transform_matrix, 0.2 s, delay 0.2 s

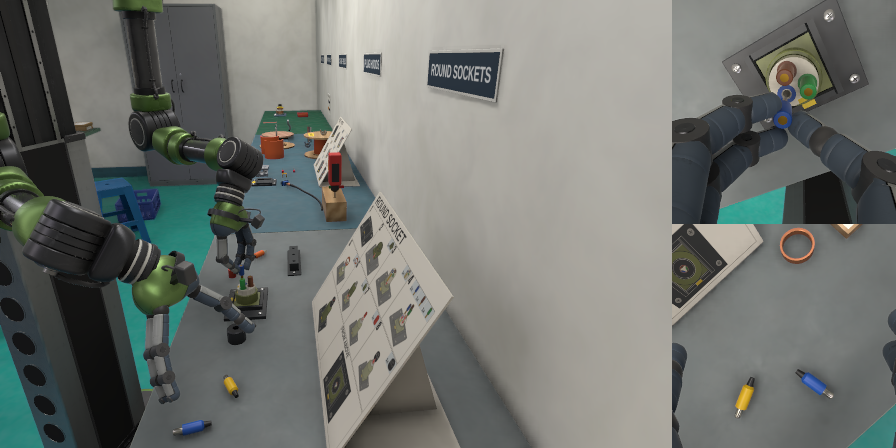R 491 -308 147, 55 -12 -83, -30 -95 -6, 126, tips 0 -75 146, 12 74 147, -12 74 147. L 363 34 99, 7 8 -99, -23 -97 -9, 1, tips 0 11 145, 12 -10 147, -12 -4 145. Base. Camera 777 -728 531, -23 90 -37, 97 24 0
right matrix: 0.779 -0.299 0.551 0.491 -0.283 -0.952 -0.117 -0.308 0.560 -0.065 -0.826 0.147; gripper: 0.126; thumb: 0.000 -0.075 0.146; index: 0.012 0.074 0.147; middle: -0.012 0.074 0.147
left matrix: 0.970 -0.232 0.071 0.363 -0.237 -0.968 0.076 0.034 0.051 -0.090 -0.995 0.099; gripper: 0.001; thumb: 0.000 0.011 0.145; index: 0.012 -0.010 0.147; middle: -0.012 -0.004 0.145
base: 0.000 0.000 0.000

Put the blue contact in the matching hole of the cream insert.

right matrix: 0.778 -0.299 0.552 0.491 -0.283 -0.952 -0.116 -0.308 0.560 -0.066 -0.826 0.147
left matrix: 0.966 -0.234 0.111 0.363 -0.238 -0.971 0.017 0.035 0.104 -0.043 -0.994 0.095; gripper: 0.000; thumb: 0.000 0.008 0.144; index: 0.012 -0.004 0.145; middle: -0.012 -0.005 0.145
